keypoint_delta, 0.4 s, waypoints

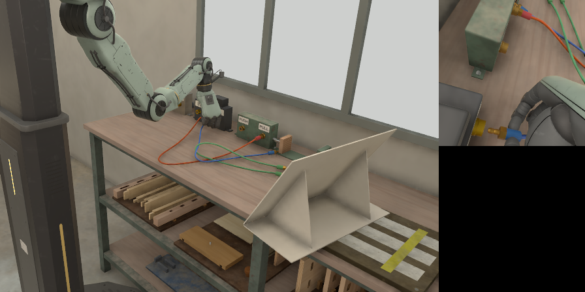R -14 654 1719, -14 87 47, 43 48 -77, 1, tips 21 40 128, 26 68 131, 8 54 75, -14 52 67. Base. Camera 694, 2 40 91, 100 -5 0

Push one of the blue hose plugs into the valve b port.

R501501501503502497499498503t502511495i501488493m500500500r500499499 B500500500
